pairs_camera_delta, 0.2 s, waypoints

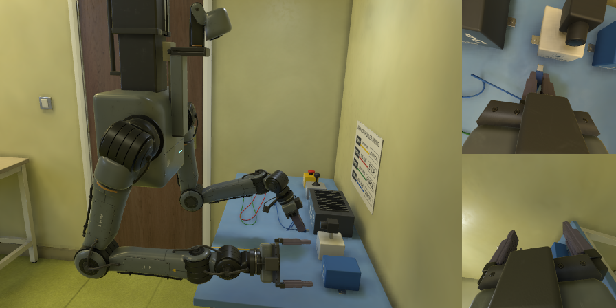R 200 287 927, 100 0 -2, 0 98 -20, 94. L 274 287 1376, 47 87 17, -13 26 -96, 14. Base. Camera 720, 2 -96 -27

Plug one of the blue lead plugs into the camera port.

R: position x=+1 y=-1 z=+0 rotation rx=+0.2 ry=-0.5 rz=+0.8 | L: position x=+5 y=+27 z=-24 rotation rx=-0.5 ry=-0.4 rz=-0.5 grip=-6 | base forward=+0 left=+0 turn_left=+0.0
